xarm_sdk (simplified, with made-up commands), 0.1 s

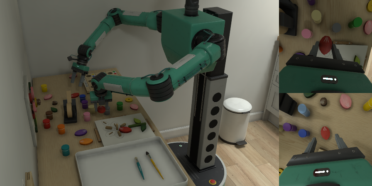R 636 -353 84, 39 19 -90, 45 -89 0, 66. L 583 10 87, -7 -33 -94, -98 20 0, 45. Base. Camera 957 1387 936, -35 -81 -47, -92 40 1
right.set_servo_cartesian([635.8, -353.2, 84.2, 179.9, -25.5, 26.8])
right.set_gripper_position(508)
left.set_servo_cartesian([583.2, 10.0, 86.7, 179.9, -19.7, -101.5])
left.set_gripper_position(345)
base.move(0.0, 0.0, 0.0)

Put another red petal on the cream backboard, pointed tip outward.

right.set_servo_cartesian([635.6, -353.2, 84.3, 179.9, -25.5, 26.8])
left.set_servo_cartesian([590.6, 37.8, 85.8, 179.9, -19.6, -111.0])
left.set_gripper_position(270)
